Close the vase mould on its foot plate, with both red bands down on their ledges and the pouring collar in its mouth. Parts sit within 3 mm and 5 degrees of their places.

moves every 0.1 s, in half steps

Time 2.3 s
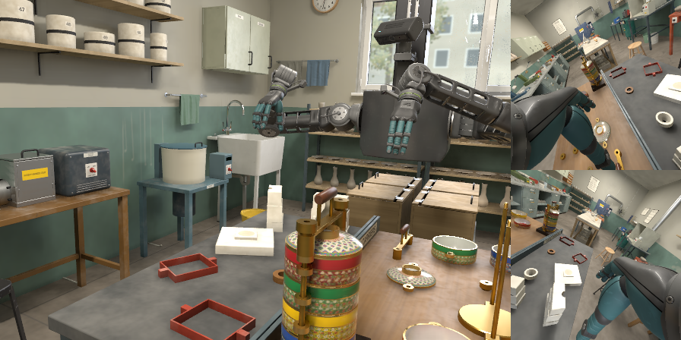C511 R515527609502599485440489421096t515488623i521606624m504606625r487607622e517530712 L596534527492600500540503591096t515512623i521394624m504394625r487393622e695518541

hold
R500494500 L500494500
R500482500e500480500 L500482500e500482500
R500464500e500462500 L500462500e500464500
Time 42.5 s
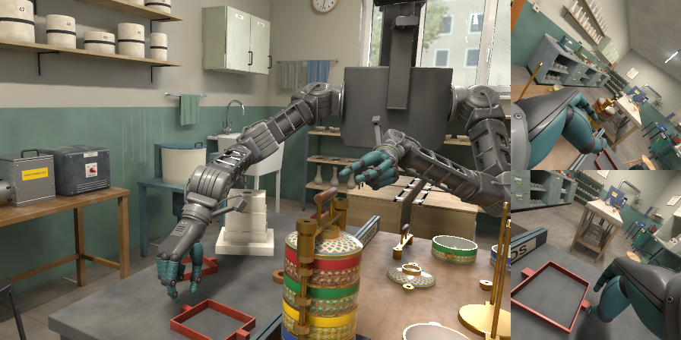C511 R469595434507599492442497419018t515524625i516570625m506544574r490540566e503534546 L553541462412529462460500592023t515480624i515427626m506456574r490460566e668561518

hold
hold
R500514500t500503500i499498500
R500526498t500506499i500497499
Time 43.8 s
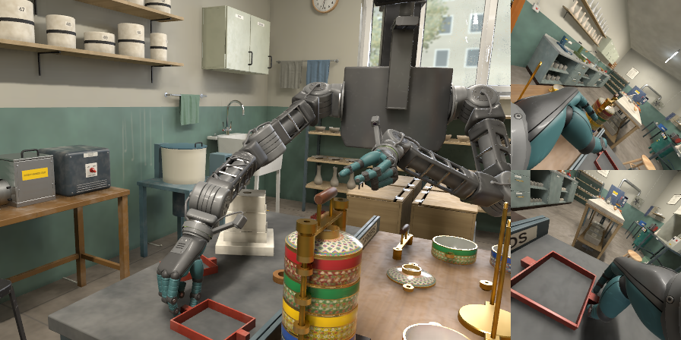C511 R470604434507599492442497419014t515526624i515567625m506543574r490540566e507535542 L553541462412529462460500592023t515480624i515427626m506456574r490460566e668561518

Rt500505500i500496500
hold
Rt500505500i500496500
Rt500504500i500496500
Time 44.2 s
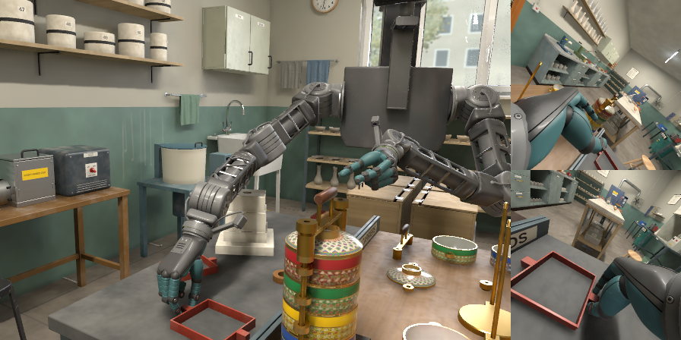C511 R470604434507599492442497419008t515531624i515563625m506543574r490540566e507535542 L553541462412529462460500592023t515480624i515427626m506456574r490460566e668561517

Rt500504500i500496500
Rt500499500i500495500
Ri501495500
Rt499500500i500498500
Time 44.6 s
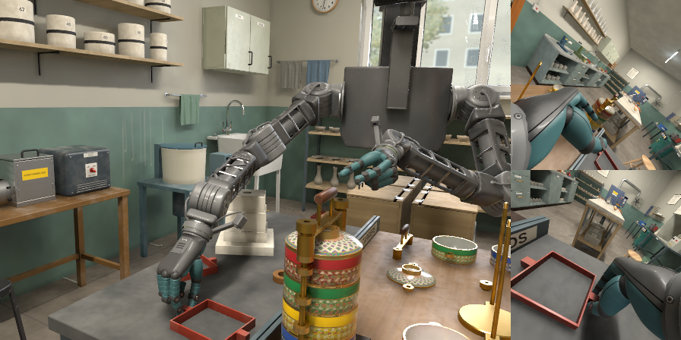C511 R470604434507599492442497419006t515531624i516559626m506543574r490540566e507535543 L553541462412529462460500592023t515480624i515427626m506456574r490460566e668561517

Rt500506499i500496499m500500499r500500499
Rt501512497i501492497m500500497r500500497
Rt501514496i502489495
Ri502489495m500500497r500500497
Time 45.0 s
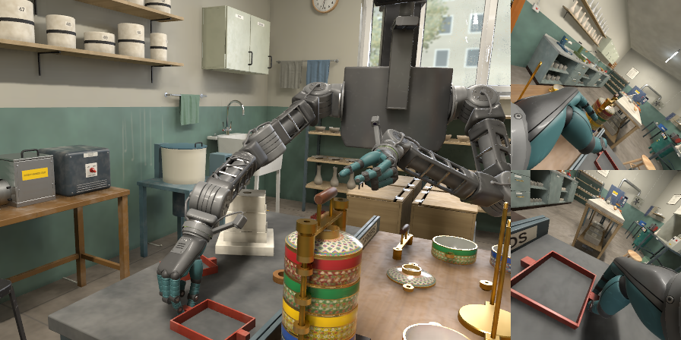C511 R470604434507599492442497419002t515534624i516558625m506544572r490540563e507535543 L553541462412529462460500592023t515480624i515427626m506456574r490460566e668561517

Rt501513496i502488495m500500497r500500497
Ri502488496m500500497
Rm500500497r500500497
Rm500500497r500501497
hold
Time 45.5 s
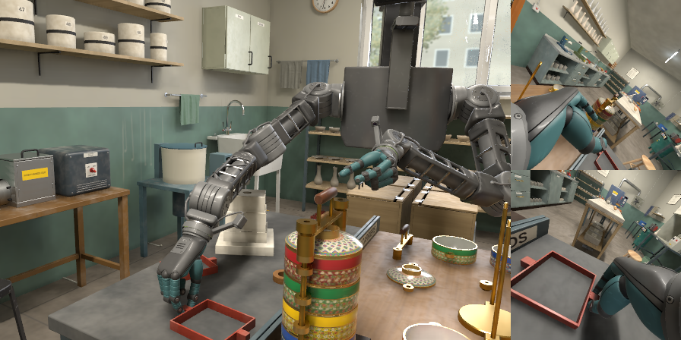C511 R470604434507599492442497419002t515534624i516558625m507544568r490541559e507535542 L553541462412529462460500592023t515480624i515427626m506456574r490460566e668561517

Rm500500497r500501497
hold
Rm500500497r500501498
hold
hold
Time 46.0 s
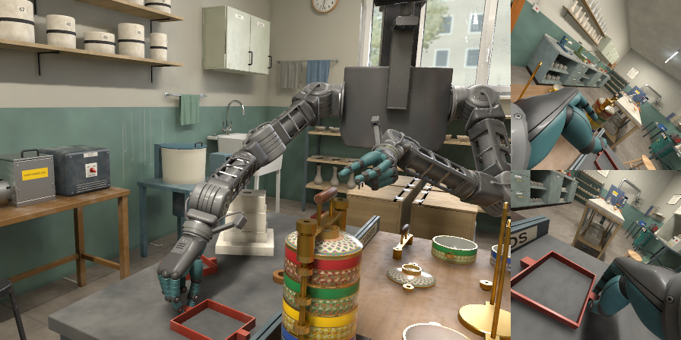C511 R470604434507599492442497419002t515534624i516558625m507544564r490542556e507535542 L553541462412529462460500592023t515480624i515427626m506456574r490460566e668561517

R504474498m500501498r500501500
R507446493
R513414489
R519396484
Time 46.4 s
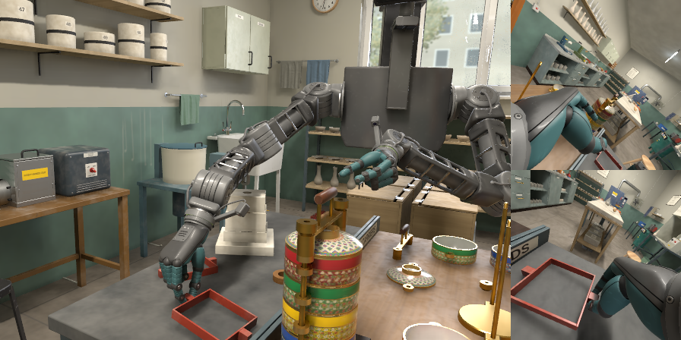C511 R471595433507599492442497419003t515534624i516558625m507545562r490543556e504534545 L553541462412529462460500592023t515480624i515427626m506456574r490460566e668561517

R528386477e480462500
R534386475
R540390476500496500500
R544390480500490498500
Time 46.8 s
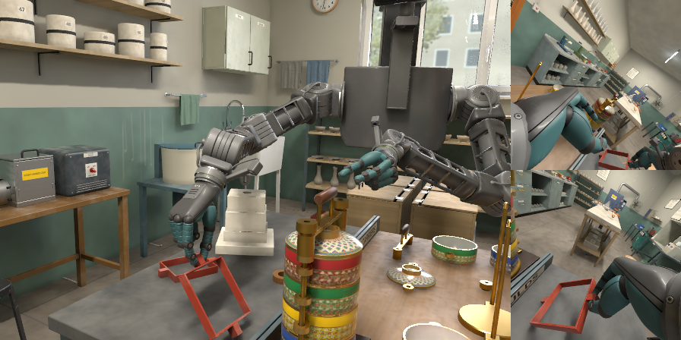C511 R478572429507599491442497418003t515534624i516558625m507545562r490543556e501527544 L553541462412529462460500592023t515480624i515427626m506456574r490460566e668561518

R547394492500484498500
R546398500500480500500
R539414509500482500500
R529436510502488500500
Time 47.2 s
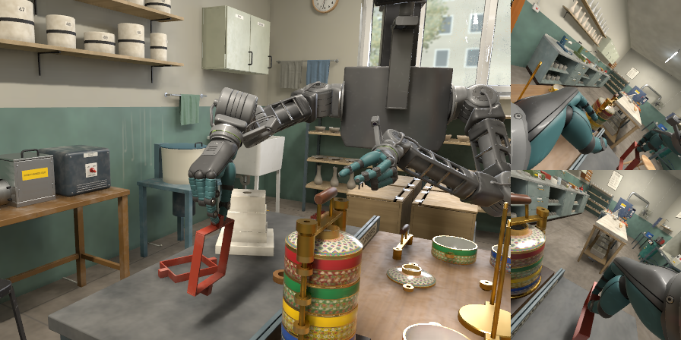C511 R487553429508599492453497412003t514534624i516558625m507545562r490543556e499522544 L553541462412529462460500592023t515480624i515427626m506456574r490460566e668561518

R515466507
R506486503500498500500
hold
hold
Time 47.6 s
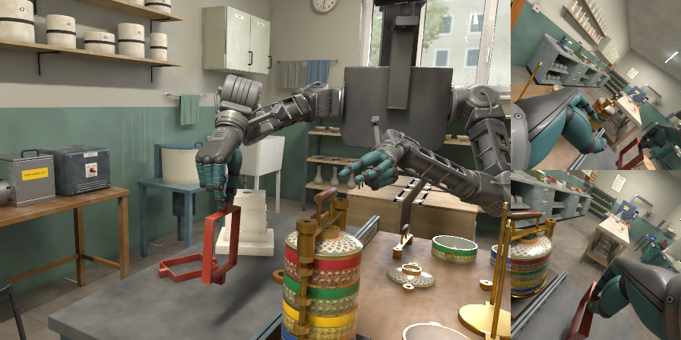C511 R489548430508599493455497411003t514534624i516558625m507545562r490543556e498521544 L553541462412529462460500592023t515480624i515427626m506456574r490460566e668561517

R500500498
B498500496
B492502485
B483505469
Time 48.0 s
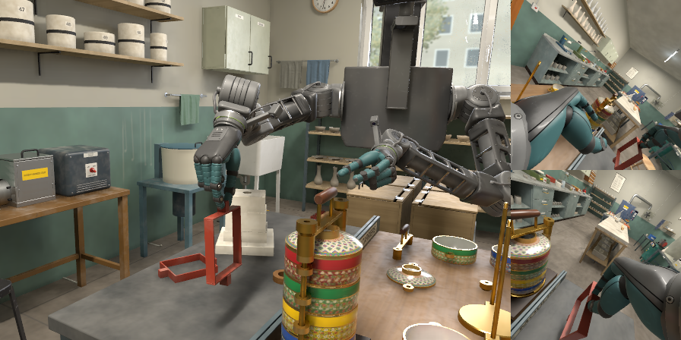C511 R487548432508599492454497411003t514534624i516558625m507545562r490543556e498521547 L552541463412529463462500592023t515480624i515427626m506456574r490460566e667561518

B473508452
B465509438
B459509429
B457507425
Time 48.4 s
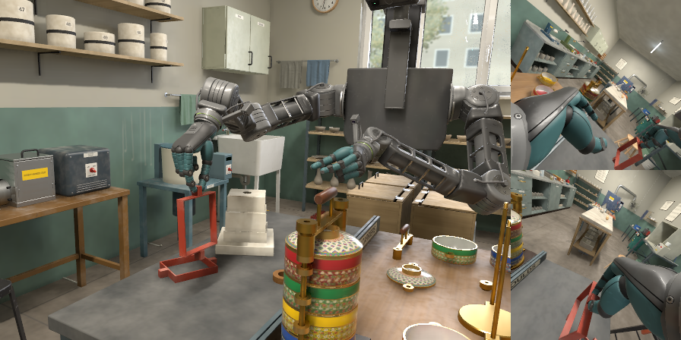C511 R469548466507599491440497420003t514534624i516558625m507545562r490543556e498521578 L538541487407529478477500597023t515480624i515427626m506456574r490460566e660561522

B457505426
B459502430
Rt503513496 B464500439
B472499452
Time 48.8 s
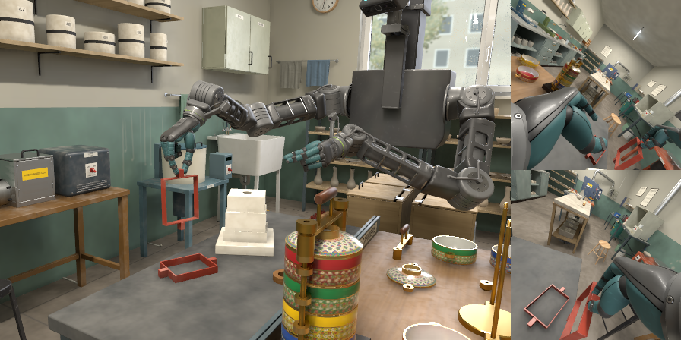C511 R452548514505599490426497433003t514534624i516558625m507545562r490543556e502521617 L523541521404529496496500600023t515480624i515427626m506456574r490460566e650561531

B482499468
B492499485
hold
hold
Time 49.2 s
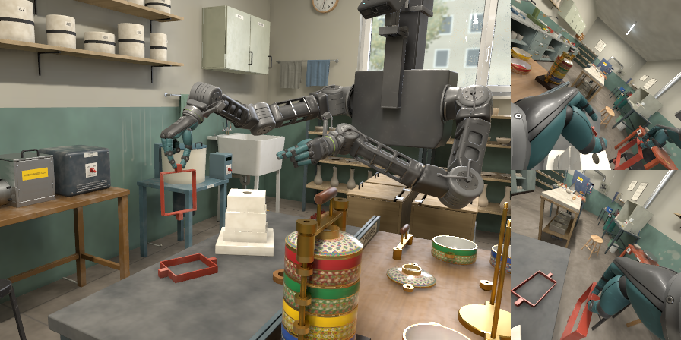C511 R448548529504599490422497438003t515534624i516558625m507545562r490543556e504521629 L520541532404529502502500600023t515480624i515427626m506456574r490460566e647561534

hold
hold
L500500502
hold
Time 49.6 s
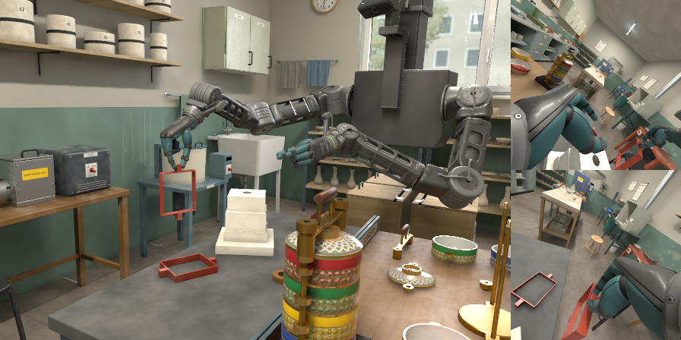C511 R448548528504599490422497438003t515534624i516558625m507545562r490543556e504521629 L520541531404529502502500600023t515480624i515427626m506456574r490460566e647561534

hold
hold
R500474500498496498500
R500448500496488496500
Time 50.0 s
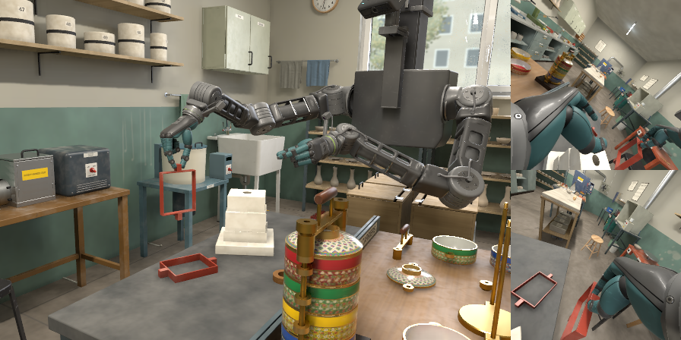C511 R448547528505599490422497437003t515534624i516558625m507545562r490543556e504520629 L520541531404529502502500600023t515480624i515427626m506456574r490460566e647561534

R500424500494478495500
R506420501493470493500
R520420502491464489500
R537428505491462487500
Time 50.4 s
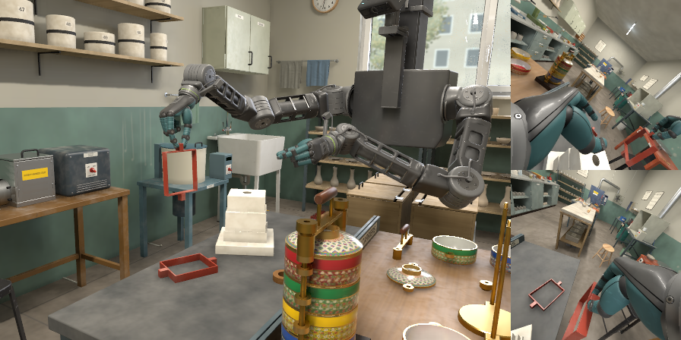C511 R450532528512598486436497424003t515534624i516558625m507545562r490543556e503515628 L520541531404529502502500600023t515480624i515427626m506456574r490460566e647561534

R553444505491462487500
R567460506493464489500
R577480507493464487500
R581490507495462486500 L500502500
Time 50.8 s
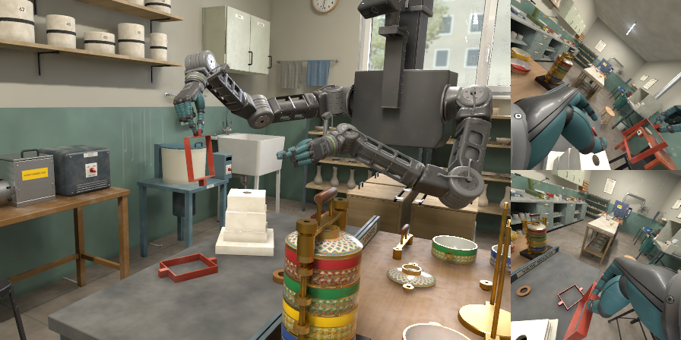C511 R463523530524596485457497410003t515534624i516558625m507545562r490543556e502515630 L520541531404529502502500600023t515480624i515427626m506456574r490460566e647561534

R579496507495462484500 L502518502
R581496505497462484500 L500538502
R581500505497464484500e502514502 L484556503
R581498505497466486500 L464558505
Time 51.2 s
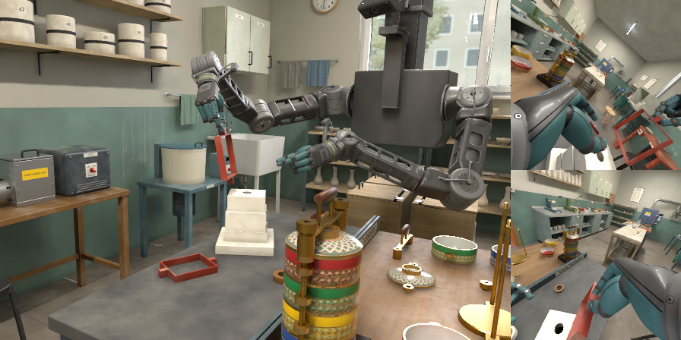C511 R480522531537593491482497402003t515534624i516558625m507545562r490543556e503519631 L519548531404529502502500600023t515480624i515427626m506456574r490460566e648563536

R569498506499474490500 L452544504
R559498505499484492500 L456528502e467494513
R536498503 L474512500
R514498501500498498500
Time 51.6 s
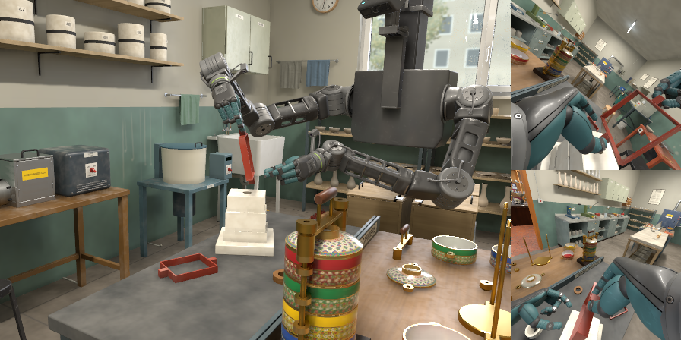C511 R493522533542591495494497400003t515534624i516558625m507545562r490543556e503522632 L511554532404529502502500600023t515480624i515427626m506456574r490460566e643562539

hold
hold
hold
hold
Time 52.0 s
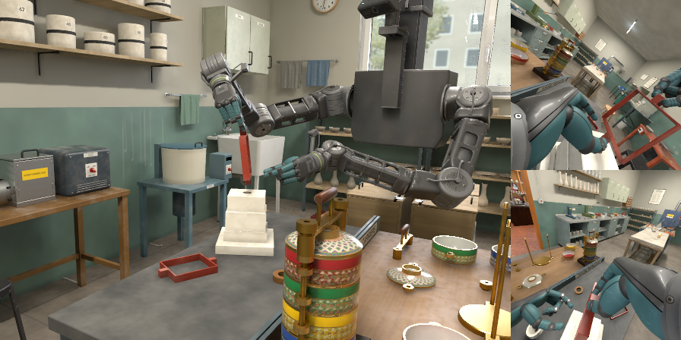C511 R493522533542590495495497400003t515534624i516558625m507545562r490543556e503522632 L511554532404529502502500600023t515480624i515427626m506456574r490460566e643562539

L488510499498500498500t500495500i500505500
L476520500t501490498i501510498m500500499r500500499
L464522501500500498500t500496500i500504500m500500499r500501500
L462518501t500488497i501512497m500500499r500500499
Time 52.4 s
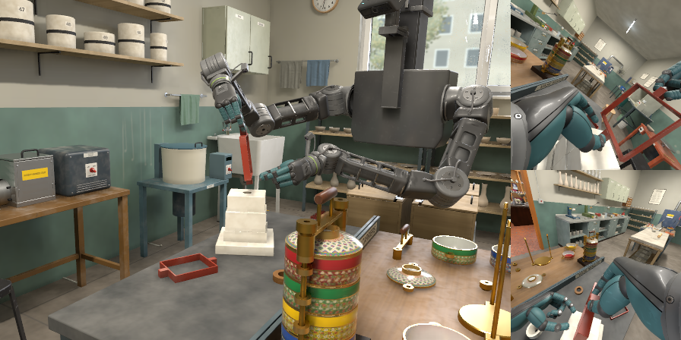C511 R493522533542590495495497400003t515534624i516558625m507545562r490543556e503522632 L507558532405530502502501600012t516473624i516434625m506456574r490460566e640562541

L464512501500502498500t499503501i499498501m500500501r500500501
L472506500t499503501m500500501
L484502501
L494500501t500502500
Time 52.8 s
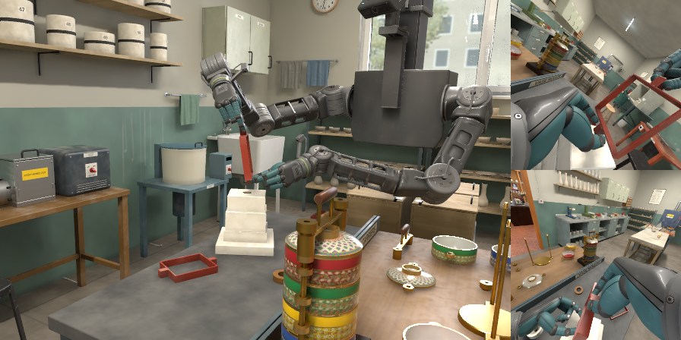C511 R493522533542590495495497400003t515534624i516558625m507545562r490543556e503522632 L501559532405531502503501600015t514474624i515432626m506456574r490460566e635560543

hold
hold
hold
L496500500t500496501i500506500
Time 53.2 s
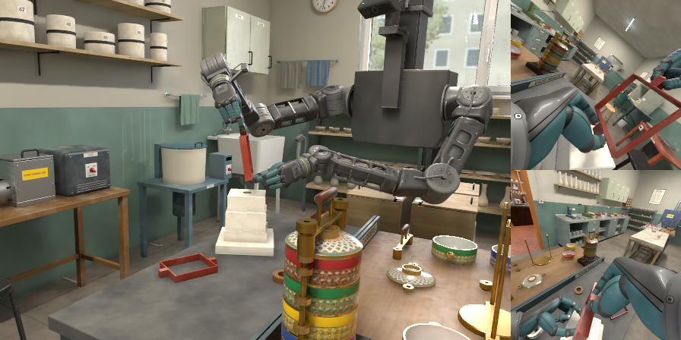C511 R493522533542590495495497400003t515534624i516558625m507545562r490543556e503522632 L501559532405531502503501600015t515474624i515432626m506456574r490460566e635560543

L494502501
Rt501513496 Lt500495500i500506500
Lt501494500i501507500
Lt500494500i501506500
